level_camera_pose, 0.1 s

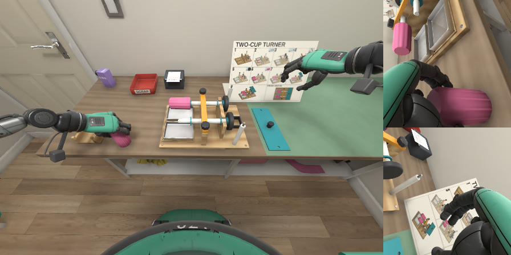R 352 251 398, 6 91 41, -69 -25 68, 41, tips 15 19 124, 24 75 126, 6 75 126, -10 40 66, -22 39 60. L -300 426 305, -10 93 35, -96 0 -28, 51, tips 15 -13 125, 23 -79 126, 6 -79 126, -10 -40 66, -21 -39 59. Base. Head 0 46. Camera 493, 0 78 62, 100 0 0
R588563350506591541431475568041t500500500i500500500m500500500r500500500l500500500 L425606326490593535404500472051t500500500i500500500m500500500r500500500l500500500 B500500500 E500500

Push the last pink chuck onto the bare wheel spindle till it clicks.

Ri500499499 L425606326490593535404500472034t502473495i499511498m500513496r500500497l501500497
